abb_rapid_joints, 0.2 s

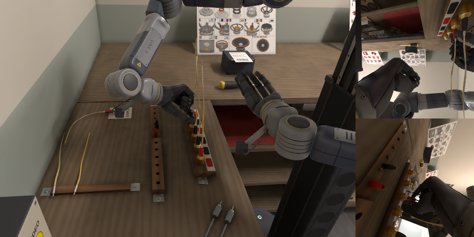R joints 7 80 -119 63 -53 111 -32, 315 -87 66, -73 30 -62, -38 -93 0, 1, tips 15 35 124, 16 58 125, 7 44 73, -10 40 65, -21 39 59. L joints -45 -40 11 126 97 -55 123, 199 -58 196, 34 -82 46, 48 57 66, 0, tips 15 -41 123, 22 -51 126, 4 -50 125, -12 -51 122, -27 -53 109. Torso joints 630. Base. Camera 466 542 493, -14 -82 -56, -99 15 3
T_ROB_R: MoveAbsJ [7.5,80.4,-119.2,62.9,-53.0,111.4,-32.4], vmax, fine, tool0;
T_ROB_R: g_MoveTo 0.6;
T_ROB_R: Set_thumb [15.2,35.1,123.9];
T_ROB_R: Set_index [16.0,57.6,125.4];
T_ROB_R: Set_middle [6.7,43.7,73.2];
T_ROB_R: Set_ring [-9.9,40.3,65.1];
T_ROB_R: Set_little [-21.3,39.3,58.8];
T_ROB_L: MoveAbsJ [-44.6,-40.3,10.7,126.3,97.3,-55.2,122.9], vmax, fine, tool0;
T_ROB_L: g_MoveTo 0.0;
T_ROB_L: Set_thumb [14.6,-41.3,123.5];
T_ROB_L: Set_index [21.5,-50.9,125.7];
T_ROB_L: Set_middle [4.5,-49.7,124.6];
T_ROB_L: Set_ring [-12.3,-51.1,121.7];
T_ROB_L: Set_little [-27.4,-52.9,109.4];
Set_torso [629.5];
Set_base [0.0,0.0,0.0];

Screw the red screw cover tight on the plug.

T_ROB_R: g_MoveTo 0.1;
T_ROB_R: Set_thumb [16.0,42.8,121.6];
T_ROB_R: Set_index [16.9,50.2,122.9];
T_ROB_R: Set_middle [6.7,43.7,70.3];
T_ROB_R: Set_ring [-9.9,39.8,62.8];
T_ROB_R: Set_little [-20.7,39.3,56.4];
T_ROB_L: Set_thumb [14.7,-43.6,122.9];
T_ROB_L: Set_index [20.7,-47.7,124.7];
T_ROB_L: Set_middle [4.5,-49.2,124.4];
T_ROB_L: Set_ring [-12.3,-51.3,121.7];
T_ROB_L: Set_little [-27.1,-53.0,109.3];
Set_base [0.1,0.0,0.0];
